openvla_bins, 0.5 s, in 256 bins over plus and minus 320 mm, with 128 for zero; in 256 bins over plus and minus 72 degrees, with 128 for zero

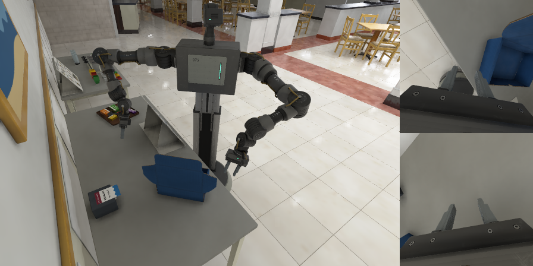R -512 14 1390, -20 93 32, -32 -37 87, 51. L 159 206 1112, -31 83 46, -94 -34 -3, 41. Base. Camera 1764, 3 -79 -62

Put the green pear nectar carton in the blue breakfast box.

101 90 163 139 152 147 118 128 128 128 128 128 128 95 128 128 128
